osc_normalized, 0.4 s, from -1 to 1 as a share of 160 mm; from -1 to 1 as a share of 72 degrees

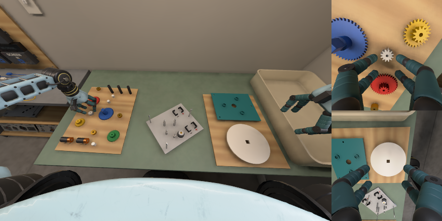R 311 -414 1039, 0 0 -100, -100 0 0, 64, tips 19 -40 131, 19 40 131, -19 40 131, -19 -40 131. L 455 449 835, 0 1 -100, -34 94 1, 34, tips 18 25 131, 19 -25 131, -19 -25 131, -19 25 131. Base. Camera 123 3 1350, 55 2 -84, 4 -100 0

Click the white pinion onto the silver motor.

[0.000, 0.000, 0.000, 0.000, 0.000, 0.000, -0.15, 0.000, 0.000, 0.000, 0.000, 0.000, 0.000, 0.000, 0.000, 0.000, 0.000, 0.000, 0.000, 0.000, -0.002, -0.040, 0.000, 0.000, 0.000, 0.68, 0.000, -0.039, 0.001, 0.000, 0.031, 0.001, 0.000, 0.024, 0.001, 0.000, -0.024, 0.001, 0.000, 0.000, 0.000]
